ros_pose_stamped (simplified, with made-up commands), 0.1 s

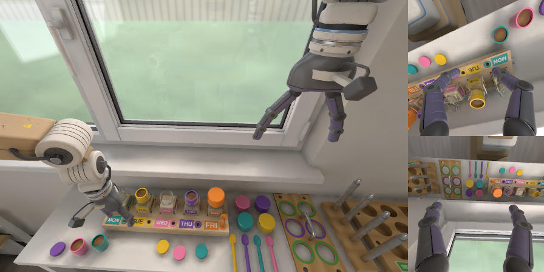R 375 -164 446, 0 0 -100, 0 100 0, 126, tips 0 -74 146, 0 74 147. L 341 277 132, 1 -1 -100, 33 94 0, 62, tips 0 39 146, 0 -39 147. Base. Camera 107 5 644, 79 4 -61, 5 -100 0
right_pose: {position: {x: 0.3747, y: -0.1636, z: 0.4457}, orientation: {x: 0.000, y: -1.000, z: 0.000, w: 0.001}}
right_gripper: {position: 0.1261}
right_thumb: {thumb_x: 0.0000, thumb_y: -0.0744, thumb_z: 0.1461}
right_index: {index_x: 0.0000, index_y: 0.0736, index_z: 0.1467}
left_pose: {position: {x: 0.3411, y: 0.2770, z: 0.1317}, orientation: {x: 0.167, y: 0.986, z: -0.003, w: 0.005}}
left_gripper: {position: 0.0618}
left_thumb: {thumb_x: 0.0000, thumb_y: 0.0394, thumb_z: 0.1460}
left_index: {index_x: 0.0000, index_y: -0.0390, index_z: 0.1469}
base: {forward: 0.0000, left: 0.0000, turn_left: 0.000}

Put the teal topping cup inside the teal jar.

right_pose: {position: {x: 0.3748, y: -0.1637, z: 0.4457}, orientation: {x: 0.000, y: -1.000, z: 0.000, w: 0.001}}
left_pose: {position: {x: 0.3199, y: 0.3230, z: 0.1081}, orientation: {x: 0.172, y: 0.985, z: -0.001, w: -0.001}}
left_gripper: {position: 0.0625}
left_thumb: {thumb_x: 0.0000, thumb_y: 0.0400, thumb_z: 0.1460}
left_index: {index_x: 0.0000, index_y: -0.0397, index_z: 0.1469}
base: {forward: 0.0002, left: -0.0001, turn_left: 0.000}
